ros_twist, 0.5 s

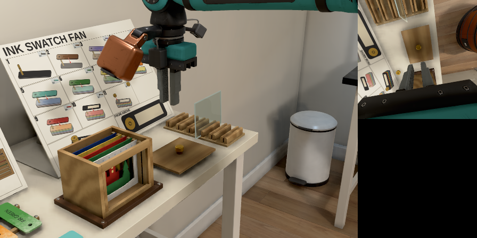R 828 242 953, 1 -1 -100, -93 -37 0, 18. Camera 109 659 1247, 79 -48 -38, -53 -85 -1

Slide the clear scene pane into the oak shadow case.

twist: {linear: {x: 0.097, y: -0.205, z: -0.001}, angular: {x: 0.00, y: 0.00, z: 0.00}}
gripper: {position: 0.018}
